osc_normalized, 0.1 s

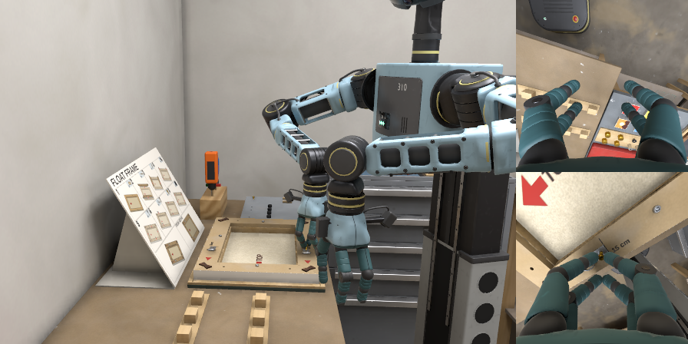R 288 -73 46, 0 0 -100, -79 -62 0, 6, tips 19 -12 131, 19 10 131, -19 7 130, -19 -7 130. L 391 337 136, 0 0 -100, 0 100 0, 59, tips 18 38 131, 19 -38 131, -19 -38 131, -19 38 131. Base. Camera 716 1031 503, -24 -95 -22, -97 24 1

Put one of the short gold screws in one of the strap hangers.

[-0.001, 0.000, -0.010, 0.000, 0.000, 0.000, 1.00, 0.000, 0.000, 0.000, 0.000, 0.000, 0.000, 0.000, 0.000, 0.000, 0.000, 0.000, 0.000, 0.000, 0.000, 0.000, 0.000, 0.000, 0.000, -0.07, 0.000, 0.000, 0.000, 0.000, 0.000, 0.000, 0.000, 0.000, 0.000, 0.000, 0.000, 0.000, 0.000, 0.000, 0.000]
